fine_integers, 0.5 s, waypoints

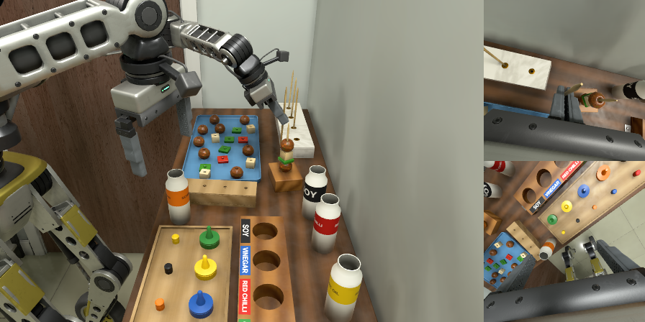R 497 -100 261, 1 9 -100, -24 -97 -9, 110. L 634 291 148, 55 14 -82, 25 -97 0, 4. Base. Camera 743 -558 551, -21 82 -53, 97 25 0
49703,-9967,26092,-30262,3716,-17,11000,63411,29065,14795,-29075,-3643,-9091,352,0,0,0

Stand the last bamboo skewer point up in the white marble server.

49706,-9969,26081,-30267,3716,-13,11000,66464,38619,13198,-29045,-3655,-9142,0,0,-2,0
